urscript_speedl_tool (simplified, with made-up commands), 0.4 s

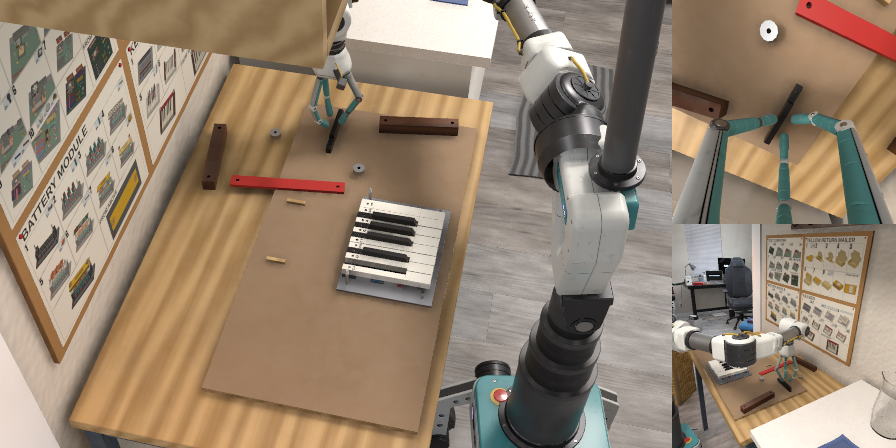R -24 1454 1522, 0 100 0, -97 0 25, 26, tips 0 -19 200, 17 10 200, -17 10 200. Base. Camera 1513, -1 77 64, 100 1 0

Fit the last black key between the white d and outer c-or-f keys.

speedl(in_tool([0.002, -0.002, 0.035, 0.00, 0.00, -0.02]), a=5)
rq_move(217)
set_thumb([0.000, 0.000, 0.000])
set_index([0.000, 0.000, 0.000])
set_middle([0.000, 0.000, 0.000])
set_base([0.000, 0.000, 0.000])
